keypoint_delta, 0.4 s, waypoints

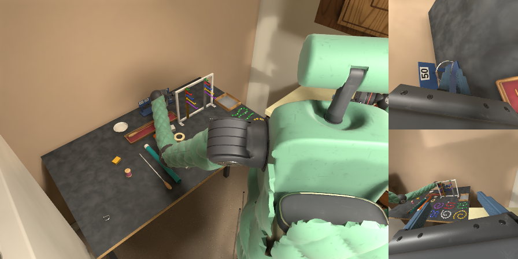R 676 799 1054, -82 9 57, 57 -1 82, 110. L -206 1147 1453, 23 66 71, 8 72 -69, 14. Base. Camera 2053, -2 70 71, 100 3 0

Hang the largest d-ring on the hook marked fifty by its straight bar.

R499500500501500501501500501 L499495495499497503500503497 B500500500
